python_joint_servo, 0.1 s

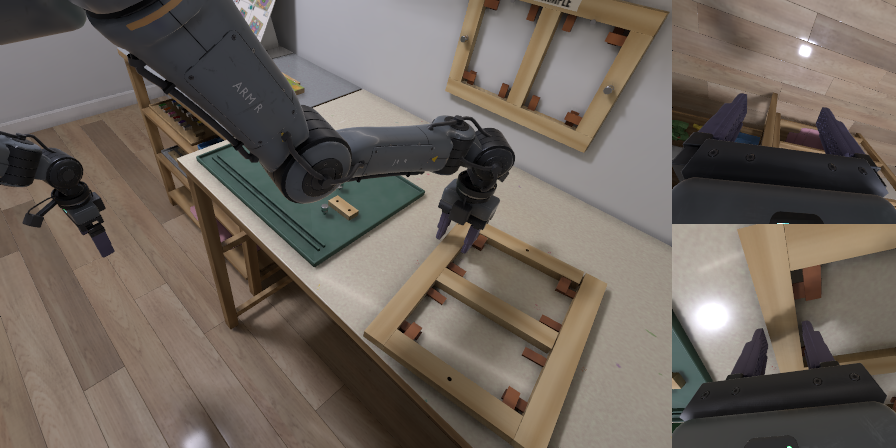R joints 27 3 16 55 32 -81 130, 538 -400 832, -1 0 -100, 4 -100 0, 48. L joints -47 -7 10 97 -4 -49 -9, 61 269 694, 0 0 -100, 0 100 0, 94. Torso joints 570. Base. Camera -62 -555 1395, 57 44 -69, 66 -75 6
right.servo_j([0.475, 0.053, 0.287, 0.955, 0.562, -1.411, 2.267])
right.gripper.move(0.048)
left.servo_j([-0.826, -0.120, 0.174, 1.695, -0.073, -0.862, -0.151])
left.gripper.move(0.094)
torso.move(0.570)
base.move(0.000, 0.000, 0.000)

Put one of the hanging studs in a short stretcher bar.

right.servo_j([0.482, 0.041, 0.320, 0.917, 0.542, -1.354, 2.267])
